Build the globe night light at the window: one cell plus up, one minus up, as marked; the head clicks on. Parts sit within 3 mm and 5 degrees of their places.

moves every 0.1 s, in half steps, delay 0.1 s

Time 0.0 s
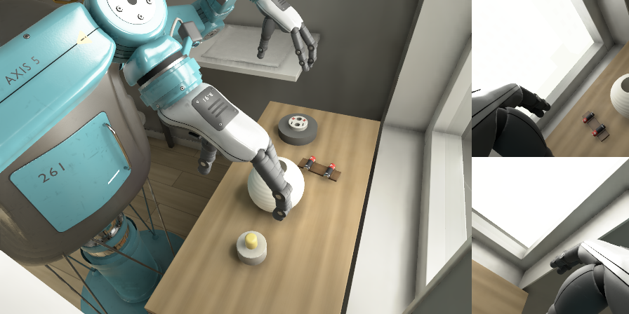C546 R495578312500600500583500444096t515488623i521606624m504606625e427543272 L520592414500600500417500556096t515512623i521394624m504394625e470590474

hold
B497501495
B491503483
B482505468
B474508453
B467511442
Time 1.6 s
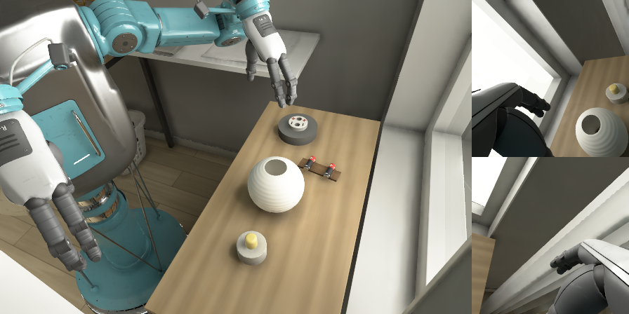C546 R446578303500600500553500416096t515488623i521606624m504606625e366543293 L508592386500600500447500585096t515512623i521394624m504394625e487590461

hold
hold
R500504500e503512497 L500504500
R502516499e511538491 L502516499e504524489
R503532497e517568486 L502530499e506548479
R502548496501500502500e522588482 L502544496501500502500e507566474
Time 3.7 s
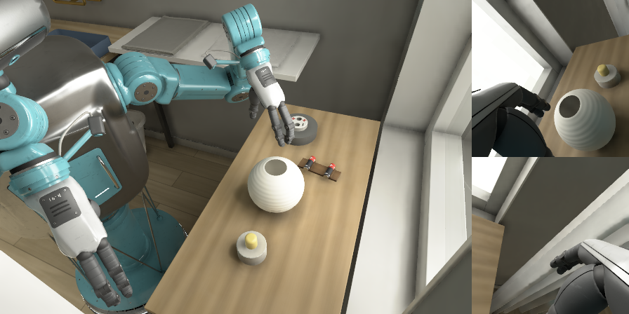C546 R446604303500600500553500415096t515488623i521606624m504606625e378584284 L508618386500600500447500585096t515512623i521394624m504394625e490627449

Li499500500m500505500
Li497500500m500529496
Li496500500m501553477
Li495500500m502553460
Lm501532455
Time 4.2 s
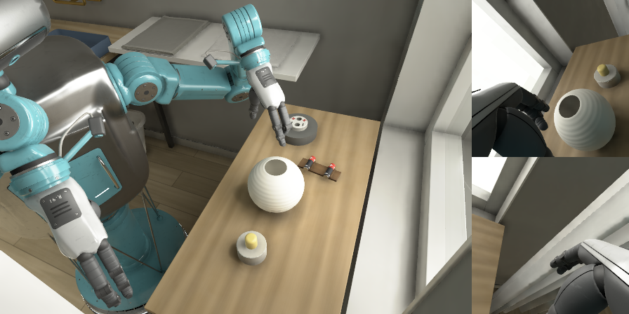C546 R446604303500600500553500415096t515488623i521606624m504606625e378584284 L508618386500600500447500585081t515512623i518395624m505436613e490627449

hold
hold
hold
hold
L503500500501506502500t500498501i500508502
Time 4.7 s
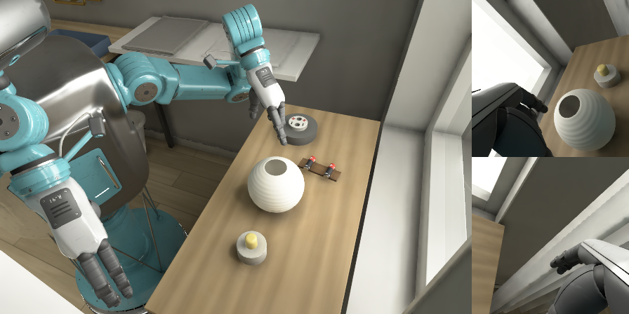C546 R446604303500600500553500415096t515488623i521606624m504606625e378584284 L508618386500600500447500585072t515512623i515395624m506456575e490627449

L506500498503512503500t500493502i500513502e502488509
L513500497504522505500t500488501i500516501e503476516
L516500497507530505500t500488501i500512500e504468517
L520500496507534505500t500490500i500510500e507464515
L520502496508536506500t500493500i500512500e511466507
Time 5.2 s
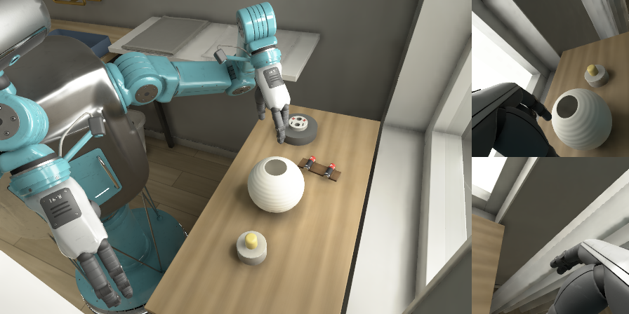C546 R446604303500600500553500415096t515488623i521606624m504606625e378584284 L511618386497600504463495593050t515500625i515413625m506456575e491623451

L522504495508536506500t500492500i500510500
L522504495508538506500t500491500i500504500
R500500500 L522506495506538508500t500491500i500502500
L523506497506536508500t500492500
L523508497507536505500t500499499i500507499m501500499
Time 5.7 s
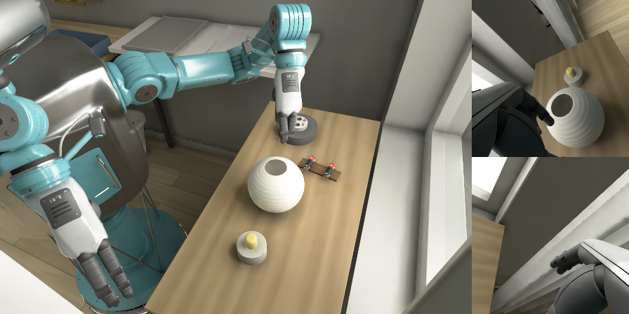C546 R446604303500600500553500415096t515488623i521606624m504606625e378584284 L517619385493599513500487599031t515486625i515423626m506457575e496612450

L523508497507538505500t501485498i502520496m501500497
L523510494508538506500t500498500i500499500m501500500
L523510494508536506500t500499500i499493501m500500501
L523510497508536506500
L523512497508538506500
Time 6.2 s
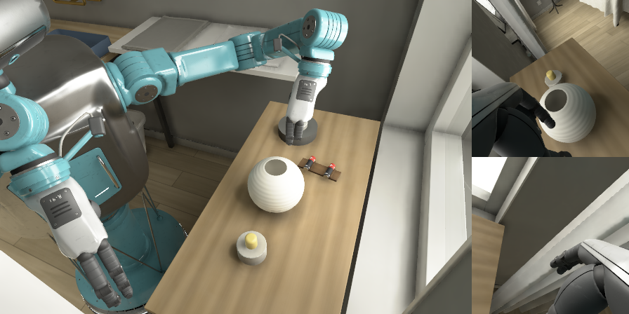C546 R446604303500600500553500415096t515488623i521606624m504606625e378584284 L523621384493597522531482593025t515481624i515426625m507457574e500602447

L522514495508538506500
L522514495507538505500
L522514495507536505500
L522514495508536506500
L522516495508538506500
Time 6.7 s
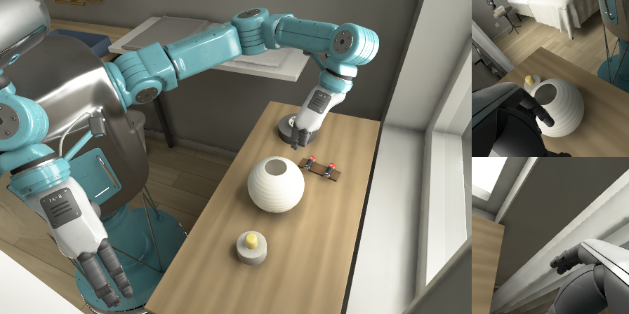C546 R446604303500600500553500415096t515488623i521606624m504606625e378584284 L529625384496595531564478574027t515482624i515424625m506457574e505583437

L520518496508538506500
L520518496507538505500
L520518496507538505500
L517518496506538508500
L517520496508538506500
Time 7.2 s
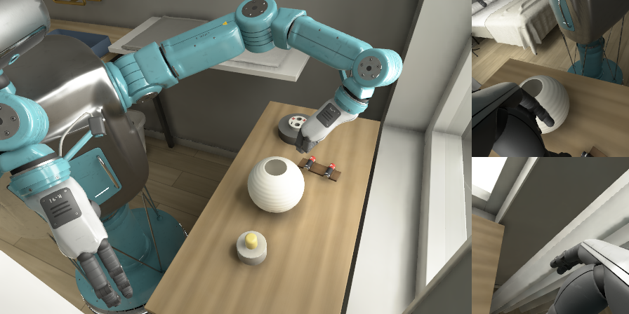C546 R446604303500600500553500415096t515488623i521606624m504606625e378584284 L534629383502593537584479549027t515482624i515424625m506457574e507576425

L517520496508538506500
L516520497508538506500
L516520497508538506500
L516520497508538506500
L513522497508536506500
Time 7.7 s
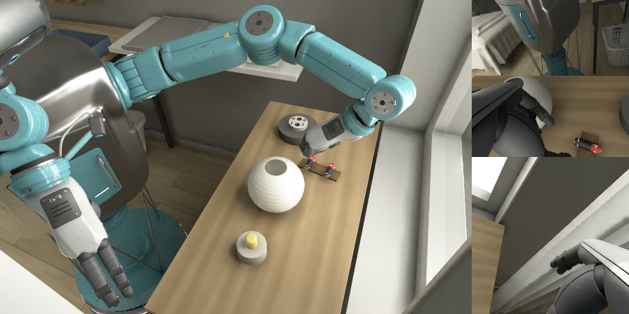C546 R446604303500600500553500415096t515488623i521606624m504606625e378584284 L539635382509590542597483516027t515482624i515424625m506457574e509576409

L512524498507536505500
L512522498508538506500e495504463
L512522498508538506500e495502460
L509524498508538506500
L507524499508538506500
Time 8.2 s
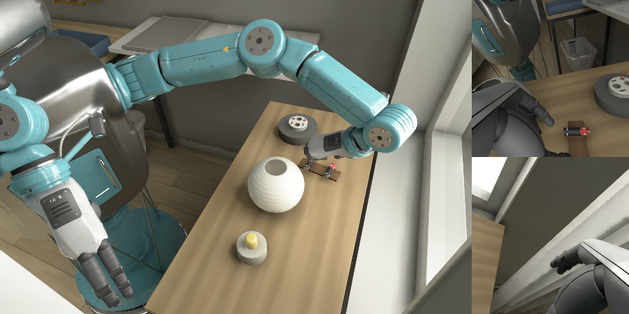C546 R446604302500600500553500415096t515488623i521606624m504606625e378584284 L543641382518588543598489481027t515482624i515424625m506457574e508578398

L504524499508538506500
L504524499508536506500
L503524500507534505500
L501522502507532505500
L500516500504526505500
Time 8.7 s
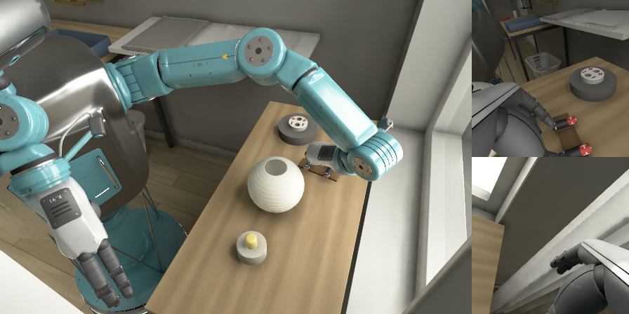C546 R446604303500600500553500415096t515488623i521606624m504606625e378584284 L544647382527587542587497450027t515482624i515424625m506457574e508579394

L502510499503518503500
L502506499501508502500
L500502500
hold
hold
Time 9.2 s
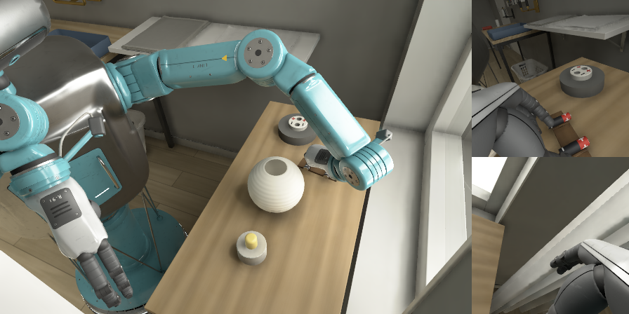C546 R446604303500600500553500415096t515488623i521606624m504606625e378584284 L544649382530587540581500441027t515482624i515424625m506457574e508580393

L500506500t500495500i500505500
L503516500500498500500
L504526499t500495500i500505500
L503532500500498500500t500496500i500506500
L500530500t500496500
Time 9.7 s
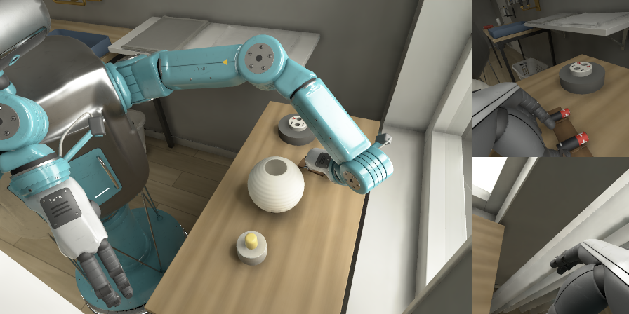C546 R446604303500600500553500415096t515488623i521606624m504606625e378584284 L545653382529587541581500442020t515477624i515429626m506457574e508582392

L500524500t500496500i500506500
L500516500t500496500i500506500
L500510500t500496500i500506500
Lt500496500i501506500
Lt500496500i501506500
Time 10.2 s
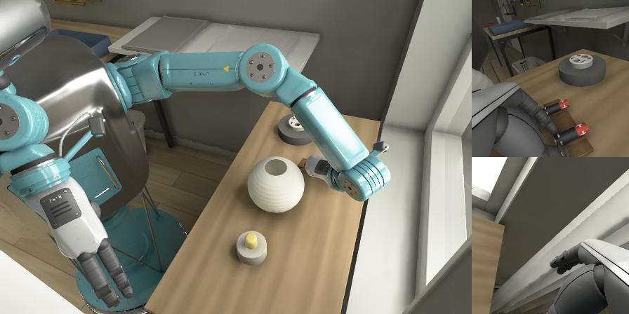C546 R446604303500600500553500415096t515488623i521606624m504606625e378584284 L545658382529587541582500442010t515472624i515438626m506457574e508585390

Lt500496500i501506500
Lt500496500i501506500
Lt500495500i501507500
Lt500496499i501505498m500500499
Lt500492497i501509496m500500497
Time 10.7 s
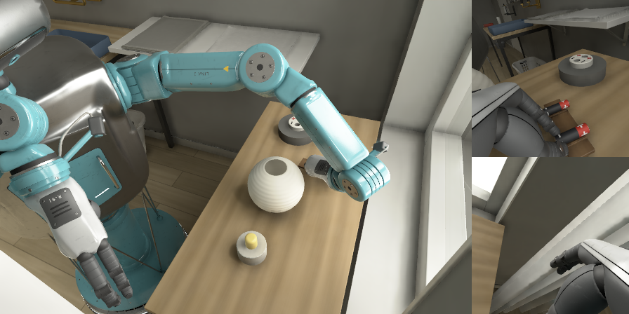C546 R446604303500600500553500415096t515488623i521606624m504606625e378584284 L545657382529587541581500442003t516468625i516443627m506457574e508585390

Lt501488496i502512495
Lm500500497
Lt502487496i502512496m500500497
Lm500500497
Lm500500497
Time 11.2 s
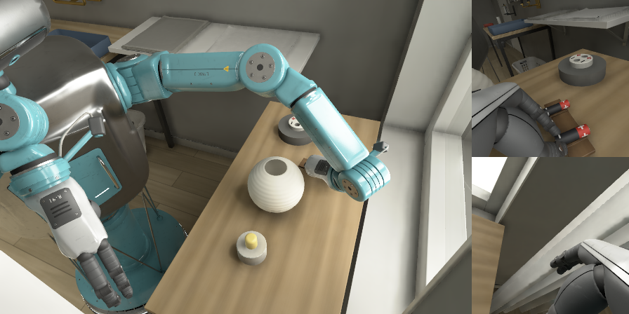C546 R446604303500600500553500415096t515488623i521606624m504606625e378584284 L545658382529587541581500442002t515467624i517444626m506456570e508585390

L501492502
L498480504497498500500m500500497
L496464508490492498500
L496452514485486497500t501492498i500509497m500500497
L497450518479484497500t501495499i500506498m500499498
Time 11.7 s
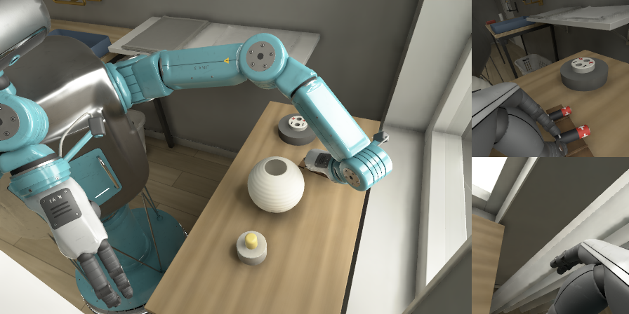C546 R446604303500600500553500415096t515488623i521606624m504606625e378584284 L544651383529589537584495446002t515467624i516444626m507456566e509580397

L497456521475480495500
L495464522472478494500
L493468526472476494500t501493498i501505498m500500501
L492472528471476493500
L493474529471476493500
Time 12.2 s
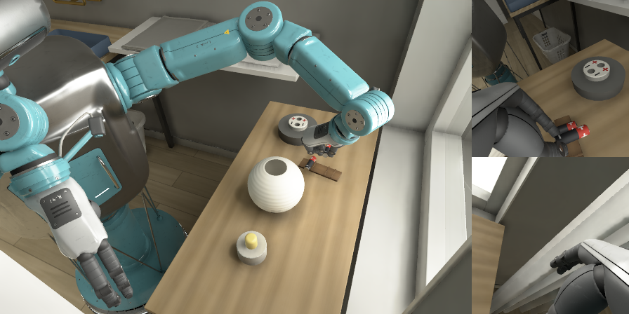C546 R446604303500600500553500415096t515488623i521606624m504606625e378584284 L543641389528594519592479467003t515468624i516444626m507455565e508576420

L491476530472476494500
L491476533472478494500
L490478535472478494500
L490480535472478494500
L489488527475480495500t501493498i501507498
